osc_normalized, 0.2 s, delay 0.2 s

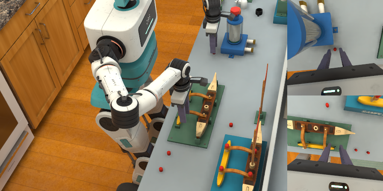R 328 -215 92, 1 0 -100, -4 -100 0, 36. L 349 267 38, 0 0 -100, 3 -100 0, 36. Base. Camera 661 -1246 1368, -30 62 -72, 95 30 -14

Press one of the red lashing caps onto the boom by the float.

[-0.081, -0.275, -0.053, 0.007, 0.001, -0.011, 0.44, 0.000, 0.000, 0.000, 0.000, 0.000, 0.000, 0.44, 0.000, 0.000, 0.000]
